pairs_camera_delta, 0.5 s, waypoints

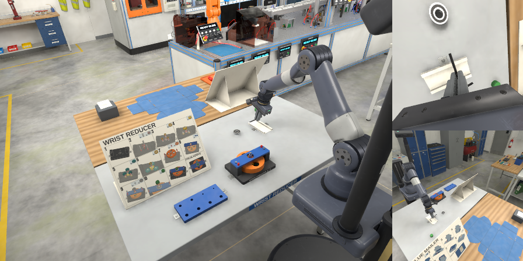R 346 -70 1448, -6 67 74, -51 -66 55, 5. Base. Camera 834, -8 -83 -56

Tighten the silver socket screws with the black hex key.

position x=+46 y=+24 z=-82 rotation rx=-20.0 ry=+18.5 rz=+1.7 grip=+1
